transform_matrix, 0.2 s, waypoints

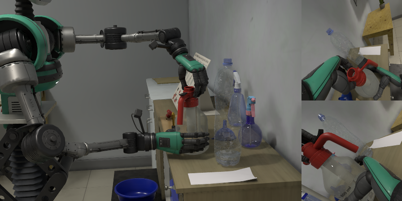R 567 -75 933, 81 59 0, 59 -81 1, 96, tips 15 -24 116, 21 116 118, 4 116 120, -12 117 115, -28 111 98. L 565 -70 1071, 0 -1 -100, -64 76 -1, 30, tips 9 -26 123, 21 -71 125, 5 -71 125, -12 -66 122, -28 -68 110. Base. Camera 363 -1371 1331, 5 98 -21, 100 -6 -5
right matrix: -0.002 0.590 0.807 0.567 0.010 -0.807 0.590 -0.075 1.000 0.009 -0.004 0.933; gripper: 0.096; thumb: 0.015 -0.024 0.116; index: 0.021 0.116 0.118; middle: 0.004 0.116 0.120; ring: -0.012 0.117 0.115; little: -0.028 0.111 0.098
left matrix: -0.765 -0.644 -0.001 0.565 -0.644 0.765 -0.014 -0.070 0.009 -0.010 -1.000 1.071; gripper: 0.030; thumb: 0.009 -0.026 0.123; index: 0.021 -0.071 0.125; middle: 0.005 -0.071 0.125; ring: -0.012 -0.066 0.122; little: -0.028 -0.068 0.110
base: 0.000 0.000 0.000

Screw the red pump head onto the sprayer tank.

right matrix: -0.004 0.501 0.866 0.568 0.012 -0.866 0.501 -0.075 1.000 0.012 -0.003 0.932; thumb: 0.016 -0.021 0.117; middle: 0.004 0.116 0.119; little: -0.029 0.114 0.095
left matrix: -0.496 -0.869 -0.010 0.565 -0.868 0.496 -0.017 -0.070 0.019 0.000 -1.000 1.068; gripper: 0.016; thumb: 0.026 -0.061 0.108; index: 0.020 -0.045 0.116; middle: 0.005 -0.059 0.121; ring: -0.013 -0.066 0.122; little: -0.028 -0.068 0.109
